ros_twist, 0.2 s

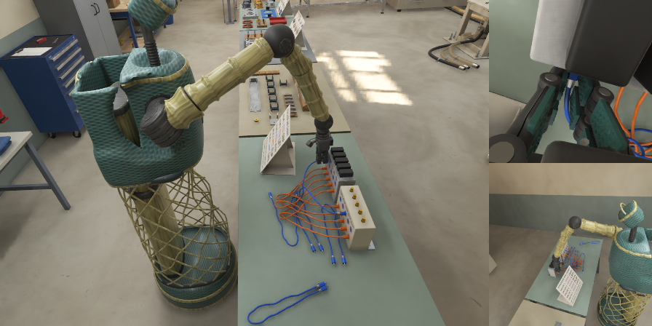R 775 -18 113, 7 -1 -100, -9 -100 0, 13. Base. Camera 307 -1196 1141, 4 76 -65, 99 -10 -5

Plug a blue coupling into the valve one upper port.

twist: {linear: {x: 0.000, y: 0.000, z: -0.002}, angular: {x: 0.00, y: 0.00, z: 0.00}}
gripper: {position: 0.027}
cmd_vel: {linear: {x: 0.000, y: 0.000}, angular: {z: 0.00}}
